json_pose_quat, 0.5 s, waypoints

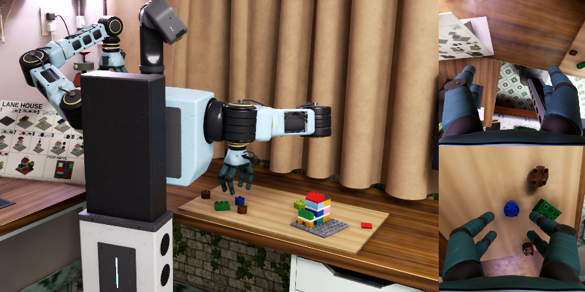R 424 -122 816, -1 -1 -100, -88 47 1, 55, tips 19 -36 131, 19 36 131, -19 35 131, -19 -36 131. L 452 350 1105, 0 0 -100, 0 -100 0, 112, tips 19 66 131, 19 -66 131, -19 -66 131, -19 66 131. Base. Camera -1283 -651 1453, 91 32 -27, 33 -94 1
{"right": {"position": [0.424, -0.122, 0.816], "rotation": [0.007, 0.517, -0.856, 0.000], "gripper": 0.055, "thumb": [0.019, -0.036, 0.131], "index": [0.019, 0.036, 0.131], "middle": [-0.019, 0.035, 0.131], "ring": [-0.019, -0.036, 0.131]}, "left": {"position": [0.452, 0.350, 1.105], "rotation": [0.001, 1.000, 0.000, -0.001], "gripper": 0.112, "thumb": [0.019, 0.066, 0.131], "index": [0.019, -0.066, 0.131], "middle": [-0.019, -0.066, 0.131], "ring": [-0.019, 0.066, 0.131]}, "base": [0.000, 0.000, 0.000]}

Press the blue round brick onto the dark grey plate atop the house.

{"right": {"position": [0.425, -0.123, 0.804], "rotation": [0.002, 0.513, -0.858, 0.001], "thumb": [0.019, -0.035, 0.131]}}
